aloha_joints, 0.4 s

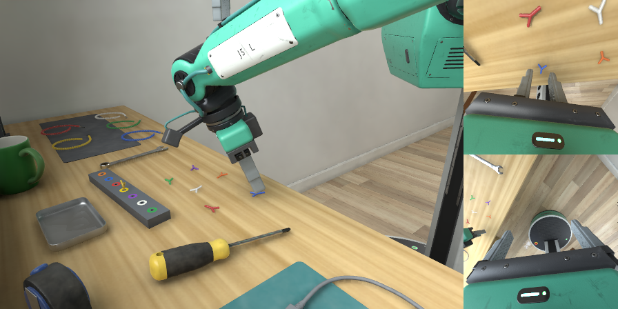R joints 108 13 -87 84 -73 98 -107, 577 25 309, 0 0 -100, 0 -100 0, 110. L joints 99 65 -119 104 108 -81 -126, 466 380 30, -36 -13 -93, 35 -94 0, 30. Torso joints 579. Camera 417 891 286, 16 -91 -37, -99 -16 -4
[1.731, 1.134, -2.079, 1.821, 1.877, -1.419, -2.201, 0.27, 1.882, 0.223, -1.524, 1.462, -1.281, 1.715, -1.874, 1.00, 0.579]

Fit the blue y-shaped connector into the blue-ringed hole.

[1.699, 1.127, -2.080, 1.801, 1.873, -1.387, -2.189, 0.27, 1.882, 0.223, -1.524, 1.463, -1.281, 1.715, -1.874, 1.00, 0.579]
